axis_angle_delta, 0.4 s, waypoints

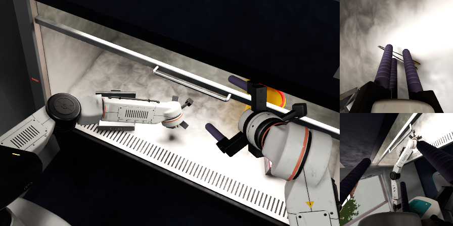R 475 -287 640, 62 53 -58, 33 -85 -42, 116. L 823 -24 18, 55 15 -82, -17 -94 -29, 29. Camera 2 -320 1219, 55 21 -81, 43 -90 6

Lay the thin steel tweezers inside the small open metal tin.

right position: 0.0 0.0 0.0; rotation: -0.69 -0.72 0.04 0.1
left position: 0.1 0.1 -0.2; rotation: -0.98 -0.11 0.14 0.5; gripper: 1.2
